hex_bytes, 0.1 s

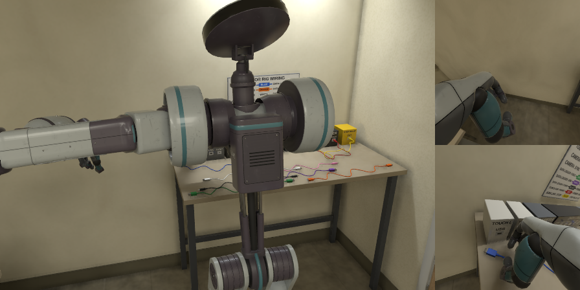R -188 780 1775, -24 97 11, 41 0 91, 11, tips 24 36 133, 26 81 135, 8 54 93. L -520 600 1296, 15 97 20, 79 0 -61, 11, tips 24 -36 134, 26 -81 135, 8 -54 93. Base. Camera 817, -1 36 93, 100 2 0

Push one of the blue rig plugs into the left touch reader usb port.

8087F87D38048007F2E87800800800800800800800800800800800800800800800E7D800800800800800800800800800800800800
